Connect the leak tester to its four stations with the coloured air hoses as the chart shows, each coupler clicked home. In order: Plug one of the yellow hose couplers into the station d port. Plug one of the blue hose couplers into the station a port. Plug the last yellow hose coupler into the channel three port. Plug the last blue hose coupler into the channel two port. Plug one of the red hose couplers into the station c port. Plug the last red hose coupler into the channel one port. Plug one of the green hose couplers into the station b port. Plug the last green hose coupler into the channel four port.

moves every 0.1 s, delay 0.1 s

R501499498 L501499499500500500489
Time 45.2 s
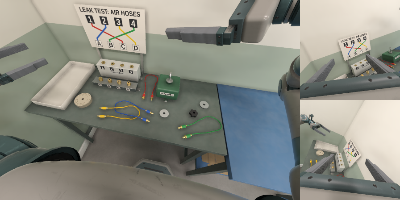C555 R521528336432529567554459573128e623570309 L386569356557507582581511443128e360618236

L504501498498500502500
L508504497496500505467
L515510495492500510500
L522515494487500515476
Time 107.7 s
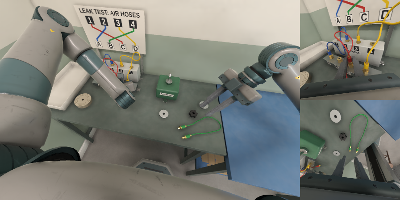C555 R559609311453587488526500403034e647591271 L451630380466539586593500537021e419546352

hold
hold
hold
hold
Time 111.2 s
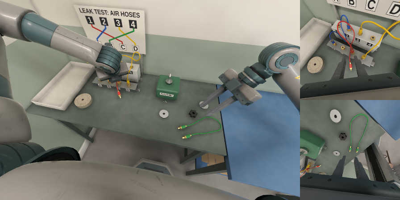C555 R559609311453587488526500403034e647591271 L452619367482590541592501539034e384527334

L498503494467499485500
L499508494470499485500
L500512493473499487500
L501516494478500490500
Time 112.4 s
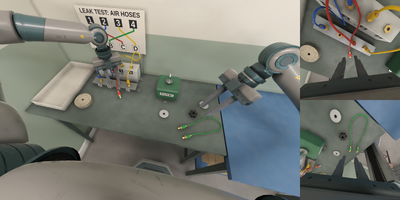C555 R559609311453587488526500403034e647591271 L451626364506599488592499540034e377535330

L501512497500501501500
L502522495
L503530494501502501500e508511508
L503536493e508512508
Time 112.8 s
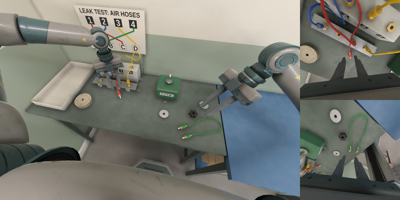C555 R559609311453587488526500403034e647591271 L452632363505599488592500539034e378538332

L502537493e508515508
L502532494
L501525496
L501515497
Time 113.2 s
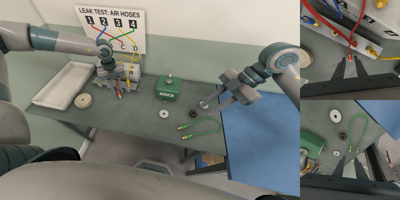C555 R559609311453587488526500403034e647591271 L453642361504599489593500538034e380542334

L500508498500500500500
hold
L500500499500500500466
hold
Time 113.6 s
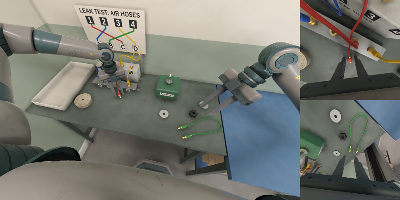C555 R559609311453587488526500403034e647591271 L453644361504599489593501538029e380543334

hold
hold
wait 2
L499490501501501500500
L497480504503502499500
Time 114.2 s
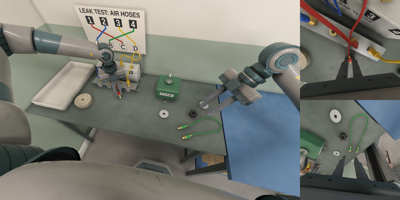C555 R559609311453587488526500403034e647591271 L453644361504599489593500538015e380543334

L494465511506506496500
L489454517510510494500
L482449525515515491500
L476450531521519490500e460491461
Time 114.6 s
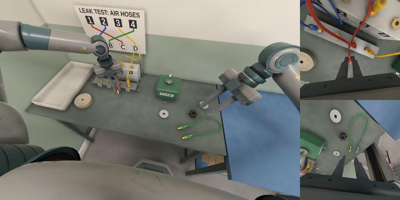C555 R559609310453587488526500403034e647591271 L450632366509600497595492529015e373539328

L472456535525521489500e455498454
L470462536527522489500
L469466536528522491500
L468468536529522492500
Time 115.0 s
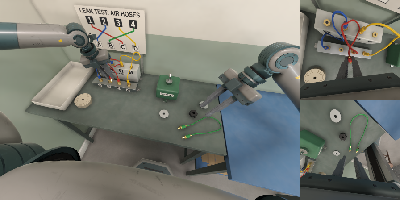C555 R559609311453587488526500403034e647591271 L441620377523595520597477502015e359539313

L468468536531522494500
L468467536532521495500
L468467535533520496500
L469468536533519497500
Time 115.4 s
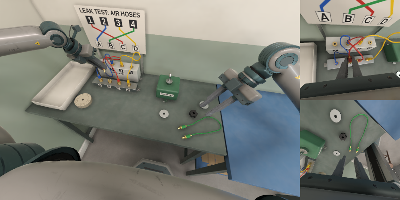C555 R559609311453587488526500403034e647591271 L432610389536583542593475472015e349545299

L472473536534518498500
L476481538534516499500
L485496538532514501500
L494511537529511501500
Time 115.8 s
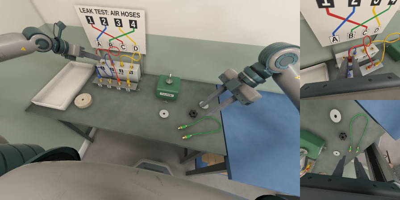C555 R559609311453587488526500403034e648591272 L424604401547564561585487448015e345549290

L502520530522508502500e507506514
L506522521516505501500e508504516
L505515512e506501513
hold
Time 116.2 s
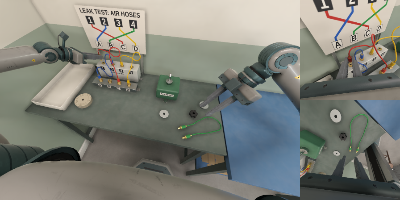C555 R559609311453587488526500403034e647591271 L425610409551552569581500441015e346551293

hold
hold
hold
hold
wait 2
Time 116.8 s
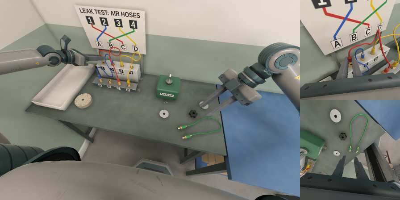C555 R559609311453587488526500403034e647591271 L425611410551551569580500441015e346551294

L503498498
hold
hold
hold
hold
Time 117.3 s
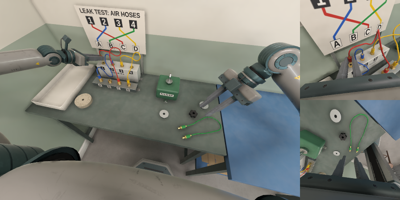C555 R559609311453587488526500403034e647591271 L425611409551551569580500441015e346551294

L501499499
L501504499
L500510500501500500500
L500515500
L500517499
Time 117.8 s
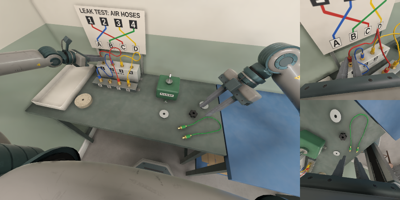C555 R559609311453587488526500403034e647591271 L425614410551550570580501441015e347552295

L500517499500500500500
L501518498498500501500
L501520498497500502500
L501519498496500502500
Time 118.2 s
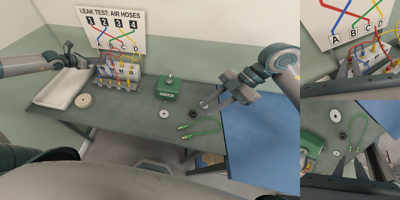C555 R559609311453587488526500403034e647591272 L425617410551549570580501441015e347553296

L500519498
L500516498496500502500
hold
L500517498
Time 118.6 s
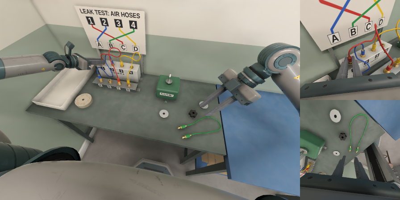C555 R559609311453587488526500403034e647591272 L425618411551550570580501441015e347554298

hold
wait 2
L500512497
L500508497496500503519
hold
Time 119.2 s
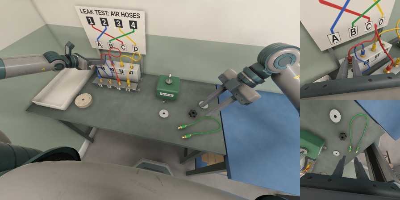C555 R559609311453587488526500403034e647591272 L425618411551550570581501441016e347554297

L501506498
R500499498 L500499499500500500500
hold
R501500499
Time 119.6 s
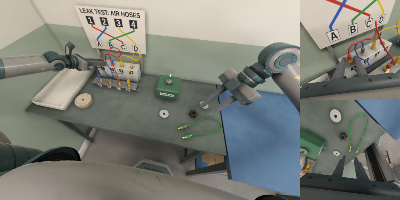C555 R559609311453587488526500403034e647591272 L425620409551552569580500441034e347553296

hold
hold
R498507498 L497492495
R495516496 L493484489
R490530494 L488471480500499501500
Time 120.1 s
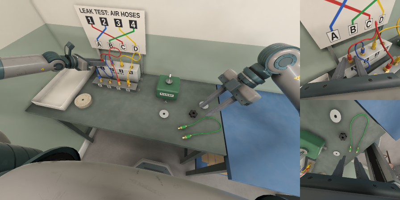C555 R558611310453587488526500403034e647592271 L424618408550552569581501441034e347553294

R487541493 L484460472498499503500
R485549492 L482451464495497508500
R486550493 L482445459491495513500
R488544494 L484445456487492520500
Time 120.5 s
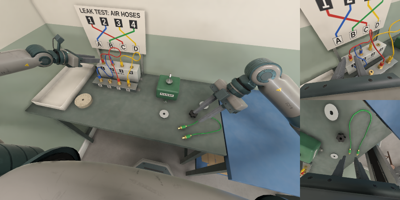C555 R554626309453587487526500403034e645600267 L418603398543560568582504444034e342552283

R492534496 L485446455484489525500
R495521497 L485447455483487528500
L485448455483486530500
L485450457484486529500e516468537
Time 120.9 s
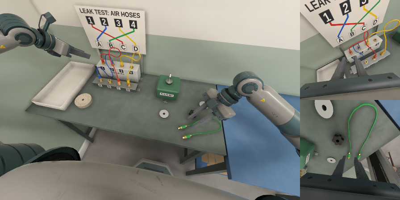C555 R552633308453587487526500403034e644605265 L414589386519577561586517451034e342548284

L486454461486487527500e519464539
R501500499 L489461468489489522500
L492469475492491517500
L495480484495494511500
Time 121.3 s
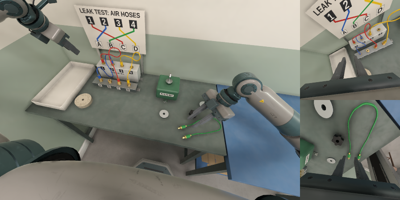C555 R552633308453587488526500403034e644605265 L410577375492586551585533458034e347538294

hold
hold
hold
hold
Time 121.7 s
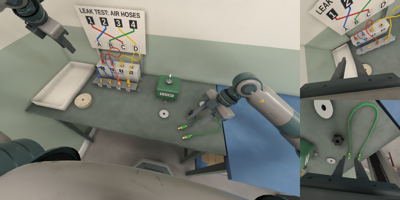C555 R552633308453587488526500403034e644605265 L409575373486586549584536460034e349536296

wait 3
R501500499
R502500499
hold
hold
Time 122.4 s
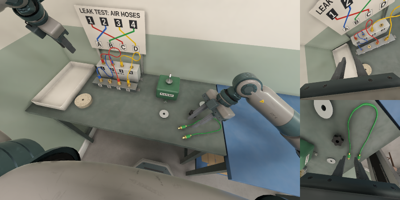C555 R552634308453587488526500403034e644605264 L409575373486586549584536460034e349536296

hold
hold
R495505499500500501500
R490512499
R484521498500499502500
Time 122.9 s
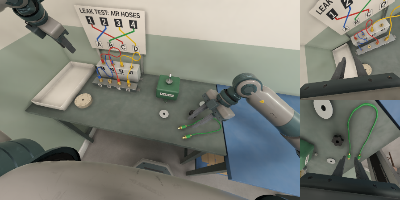C555 R551635308453587488526500403034e643606264 L409575373486586549584536460034e349536296

R481527497
R482528496
R485524496
R491516497
